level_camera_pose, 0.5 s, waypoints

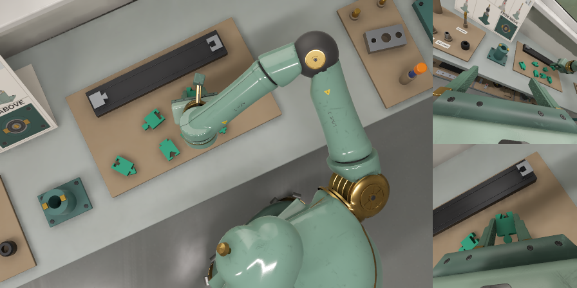R -71 1279 279, -10 83 54, 98 -1 18, 36. L -319 1131 -217, -27 55 79, 83 -27 48, 110. Base. Camera 1363, -1 99 12, 100 1 0
R482820320490583554598499518036 L420783196473555579583473548110 B500500500

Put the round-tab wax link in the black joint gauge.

R465819322461584539572501569026
